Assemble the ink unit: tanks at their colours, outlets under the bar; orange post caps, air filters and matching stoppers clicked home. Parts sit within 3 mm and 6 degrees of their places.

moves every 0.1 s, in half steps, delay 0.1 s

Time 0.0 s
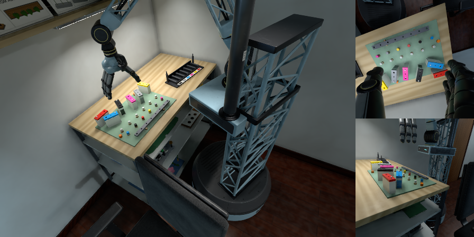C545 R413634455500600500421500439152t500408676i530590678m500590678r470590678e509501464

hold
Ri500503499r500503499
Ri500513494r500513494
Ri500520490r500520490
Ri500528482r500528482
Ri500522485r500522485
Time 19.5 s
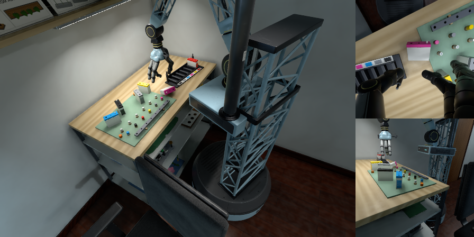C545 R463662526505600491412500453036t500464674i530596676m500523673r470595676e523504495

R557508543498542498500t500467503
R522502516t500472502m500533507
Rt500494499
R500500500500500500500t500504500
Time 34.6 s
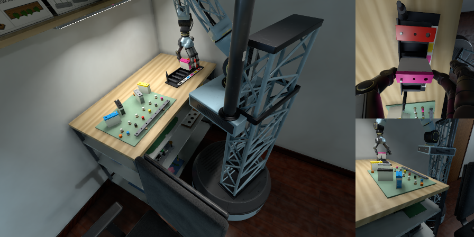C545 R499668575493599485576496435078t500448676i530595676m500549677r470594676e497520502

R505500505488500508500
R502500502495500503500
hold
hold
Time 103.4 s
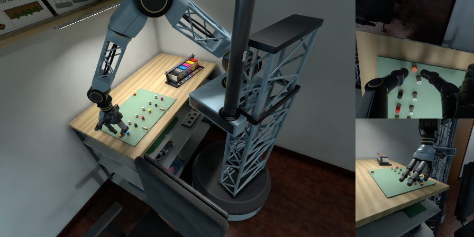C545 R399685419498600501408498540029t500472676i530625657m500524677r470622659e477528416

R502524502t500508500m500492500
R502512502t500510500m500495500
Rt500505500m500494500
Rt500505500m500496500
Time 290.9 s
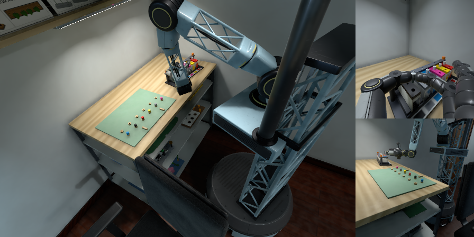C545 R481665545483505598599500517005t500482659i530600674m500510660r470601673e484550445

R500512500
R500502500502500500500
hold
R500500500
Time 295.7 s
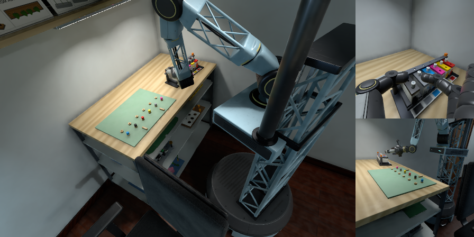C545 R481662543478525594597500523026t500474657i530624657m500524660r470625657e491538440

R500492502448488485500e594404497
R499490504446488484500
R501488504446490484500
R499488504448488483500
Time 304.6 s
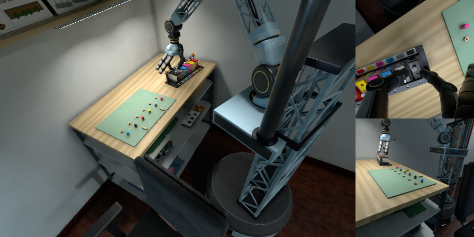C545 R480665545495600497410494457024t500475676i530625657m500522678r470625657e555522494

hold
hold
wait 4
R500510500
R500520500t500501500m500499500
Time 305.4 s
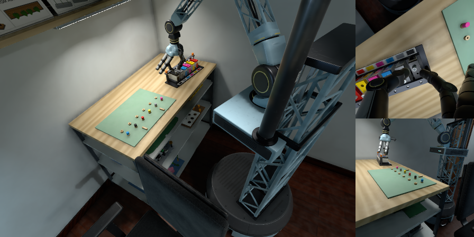C545 R480665545494600498410494458024t500475676i530625657m500522678r470625657e554521493

R500526500t500504500m500495500
R500522500
R500512498t500504500m500495500
Rt500504500m500495500
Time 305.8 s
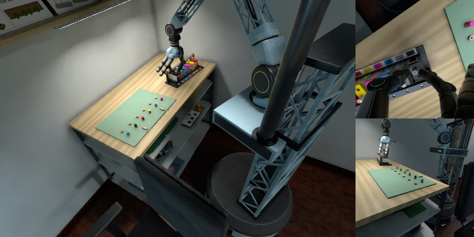C545 R481670546495600497410494458018t500477676i530625657m500519678r470625657e553524495

R500500500t500504500m500495500
Rt500504500m500495500
R500498500t500504500m500499500
R500488500498504500500t500503499i500499501m500494497r500499501
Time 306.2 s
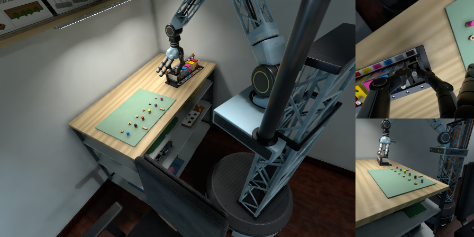C545 R480670545495600498410494458010t500481676i530625657m500515678r470625657e553524495

R500474500498510500500t500506497i500496504m500487494r500495504
R500454502500526500500t500509496i500492507m500481492r500491507
R498444500502544500500i500491507m500483493r500492507
R496458499500560500500t500510496i500492506m500483493r500492506
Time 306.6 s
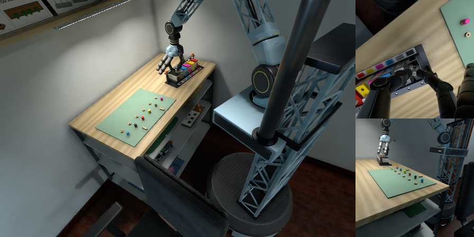C545 R480665546494600498406494466008t500482675i530621660m500513677r470620661e553521493

R493484503500568500500i500492506r500492506
R495502505500570500500i500492505r500492506
R495504503502570498500i500492505r500492505
R493504503502572498500i500493505r500493504
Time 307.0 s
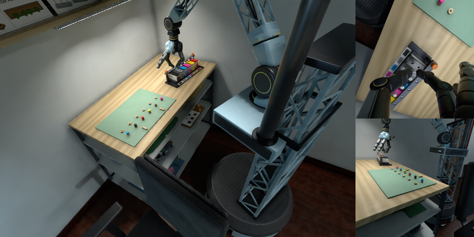C545 R479660546494600501401494513007t500482675i530611668m500513678r470611668e549517485

R491506504502572500500i500492504r500497502
R493506505500572500500i500494503r500496502
R495504503500572500500i500499500r500495502
R493506503502572498500i500497501r500497501
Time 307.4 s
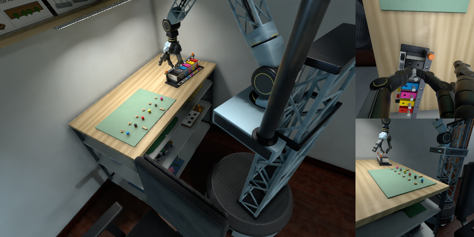C545 R478661547496600504421494561007t500482675i530601674m500513678r470605672e541517480

R493506503502570498500i500496502r500496502
R493506503500570498500r500495502
R495504505500572500500i500495502
R493504505502572500500
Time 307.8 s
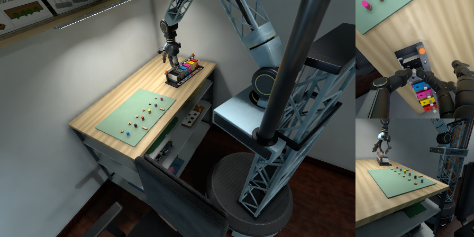C545 R477662548499600506463494593007t500482675i530598675m500513678r470599674e533518475

R493504503502572498500r500498501
R493506503500572498500
R493508505500570498500
R495508505500562500500
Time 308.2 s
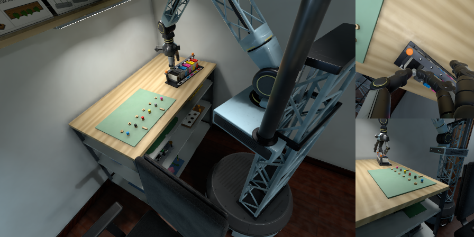C545 R476663549503600506515494599007t500482675i530594676m500513678r470595676e524521471

R495510503500550500500
R497512504500536500500
R498514502500524498500
R500512500502514498500
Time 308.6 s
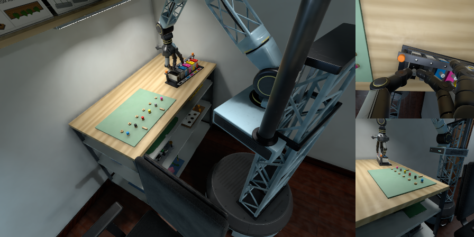C545 R475665550505600504551494586007t500482675i530594676m500513678r470595676e519524470

R500508500502506500500
R502504500
hold
R500500500500500500500
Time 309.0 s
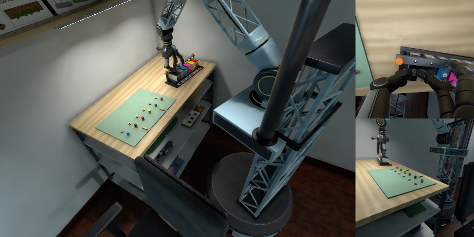C545 R475667550506600505556493582007t500482675i530594676m500513678r470595676e517526469

hold
hold
R500500500
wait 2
R500502500500502500500
hold
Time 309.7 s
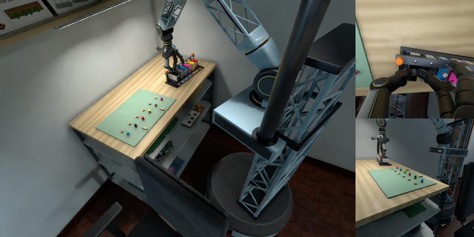C545 R474667550506600505557493582007t500482675i530594676m500513678r470595676e517526469

R502504500
hold
R502504498
R502504498
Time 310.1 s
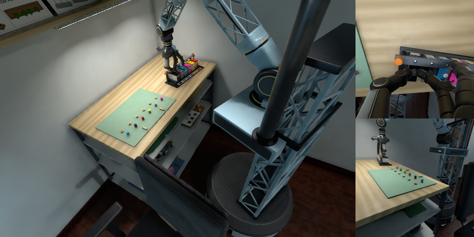C545 R475668550506600505557493582007t500482675i530594676m500513678r470595676e516526469

R502506498
R502506500
hold
hold
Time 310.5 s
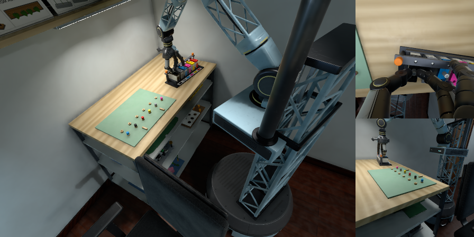C545 R475669550506600505557493582007t500482675i530594676m500513678r470595676e516526470

hold
R500500500t500505498m500492497
R500502500t500501500m500499500
Rt500499500m500501500
Rt500499500
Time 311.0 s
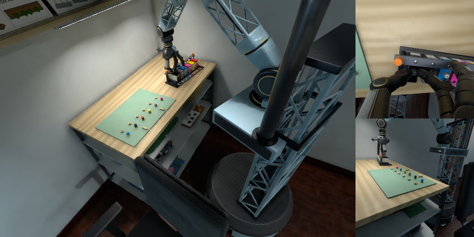C545 R475670549506600505557493582009t500482675i530594676m500514678r470595676e516526470

Rt500499500m500500499
Rt500498500m500501500
Rt500495500i500502499m500505500r500502499
Rt500492500i500515492m500508500r500515492
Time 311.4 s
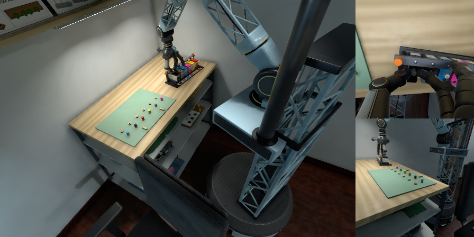C545 R475670550506600505557493582012t500480676i530594676m500515678r470595676e516526470

Rt500494500i500517491r500517491
Rt500498500i500517490m500504500r500520488
R500496500498498502500i500516489r500516489
R500486498498494502500i500514490r500513490
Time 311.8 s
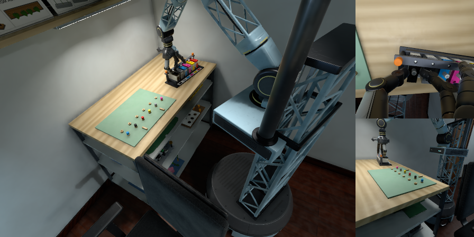C545 R475670549506600504557493582025t500474676i530612667m500522678r470614666e516526470

R497474493500486500500i500510492r500508493
R487474471500466500500i500505496
R477482449500446500500i500502498r500502498
R469496435500432500500i500504496r500504496
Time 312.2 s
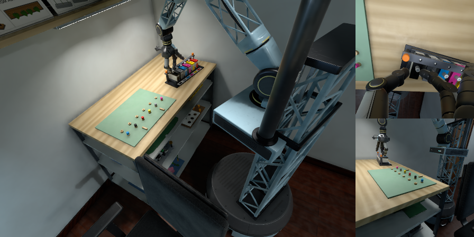C545 R473665546505600505542494591024t500475676i530622660m500522678r470621660e519523469

R465506425500426500500t500499500i500503497m500502500
R464512420500426500500i500503497
R464512420500426500500r500503497
R464510420500426502500
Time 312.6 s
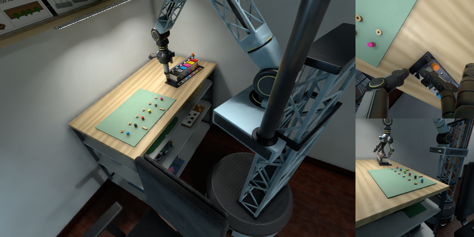C545 R466667530502600507490493599026t500474676i530622659m500524678r470622660e522519464

R464510420498424502500
R464512420498426500500
R461514422498426500500r500503497
R462512420498426502500e508498510
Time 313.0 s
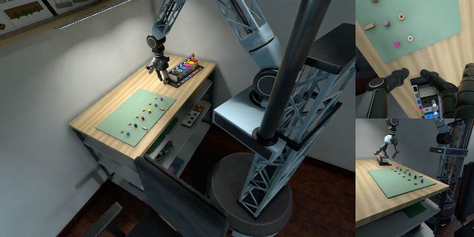C545 R458669513498600506439494579027t500474676i530622659m500524678r470620661e524516462

R463510422498426502500e508500512
R465512423498426502500r500503497e502504511
R464514420498426500500e496508509
R464512420500426500500r500503497
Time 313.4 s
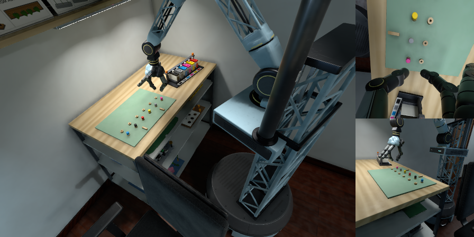C545 R450672496495600503406494535027t500474676i530622659m500524678r470619662e525517464

R463512422498426502500r500503497
R461512422498426502500r500503497
R461512422498426500500r500503497
R462512420498426500500r500504496
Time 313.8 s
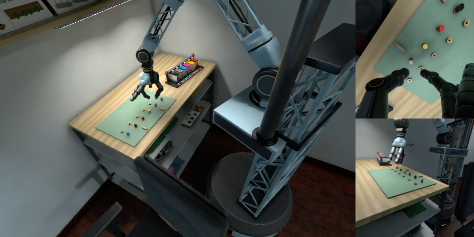C545 R442674480494600500402494480027t500474676i530622659m500524678r470616664e523519466

R462512420498426500500
R463512422498426502500r500506495
R465514423498428502500
R467514433500436500500
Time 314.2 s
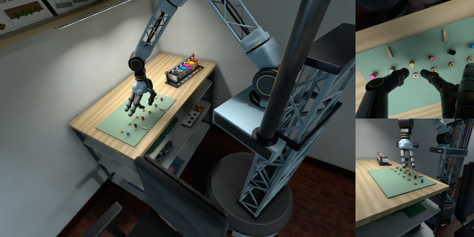C545 R434677463496600496427494432027t500474676i530622659m500524678r470616664e518524468

R471514444500446500500r500505496
R481516458498462500500r500505496
R486516475498476502500r500505496
R492514486500486502500r500504496
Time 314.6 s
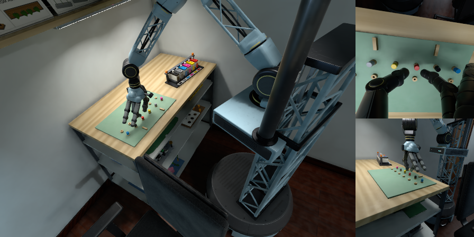C545 R429680452498600494455494411027t500474676i530622659m500524678r470621660e512530469

R497508491500494500500r500503497
R501504496500498500500
hold
hold
